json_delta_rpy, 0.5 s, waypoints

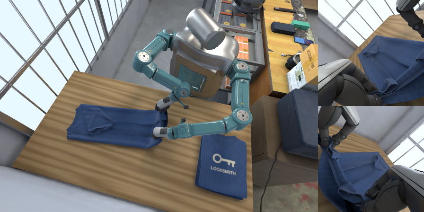R 463 -39 111, 9 -8 -99, 72 -68 12, 0, tips 15 36 125, 21 49 125, 3 49 125. L 614 37 112, 8 -10 -99, -40 91 -12, 1, tips 16 -34 125, 21 -50 126, 4 -49 125. Base. Camera 894 187 1045, -43 -24 -87, -55 83 4

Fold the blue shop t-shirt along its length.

{"right": {"position": {"x": 15.0, "y": -30.1, "z": 38.8}, "rotation": {"roll": -2.1, "pitch": -2.2, "yaw": 0.0}, "thumb": {"thumb_x": 5.5, "thumb_y": 41.4, "thumb_z": -22.5}, "index": {"index_x": -3.4, "index_y": -26.5, "index_z": -14.9}, "middle": {"middle_x": 1.5, "middle_y": -12.9, "middle_z": -7.8}}, "left": {"position": {"x": 15.0, "y": -30.2, "z": 37.4}, "rotation": {"roll": -1.9, "pitch": -3.0, "yaw": 0.0}, "grip": 0.00, "thumb": {"thumb_x": 5.1, "thumb_y": -41.4, "thumb_z": -21.5}, "index": {"index_x": -3.7, "index_y": 28.7, "index_z": -16.2}, "middle": {"middle_x": 1.0, "middle_y": 13.3, "middle_z": -8.3}}, "base": {"forward": 0.0, "left": -0.2, "turn_left": 0.0}}
